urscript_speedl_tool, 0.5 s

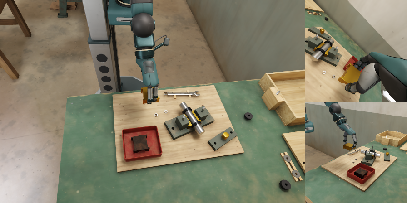R 28 566 434, 0 100 0, 18 0 -98, 52, tips 15 13 125, 22 80 126, 4 80 125. Base. Camera 725, 5 82 57, 100 -7 0

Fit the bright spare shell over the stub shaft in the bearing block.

speedl(in_tool([0.104, 0.048, 0.004, 0.01, 0.01, -0.18]), a=5)
rq_move(157)
set_thumb([0.000, 0.000, 0.000])
set_index([0.000, 0.000, 0.000])
set_middle([0.000, 0.000, 0.000])
set_base([0.000, 0.000, 0.000])
